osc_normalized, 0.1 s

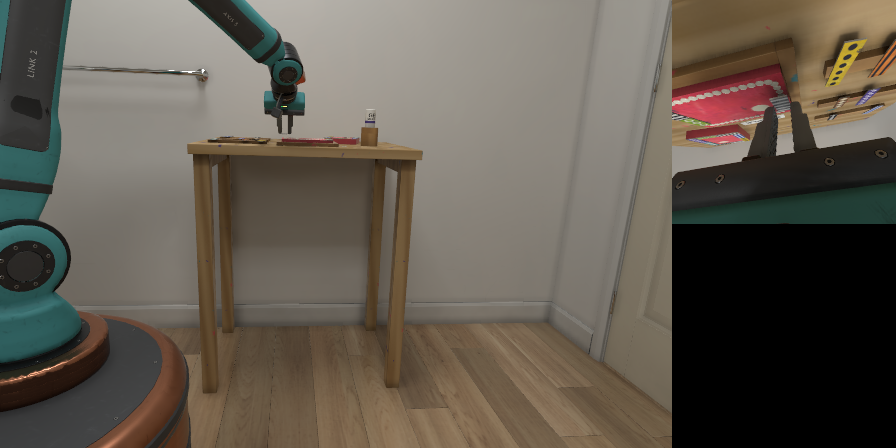R 778 -189 846, 64 24 -73, -36 93 0, 17. Camera -444 -681 869, 94 25 -23, 26 -96 3

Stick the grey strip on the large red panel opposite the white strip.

[0.005, 0.001, -0.015, 0.000, 0.000, 0.000, 0.74]
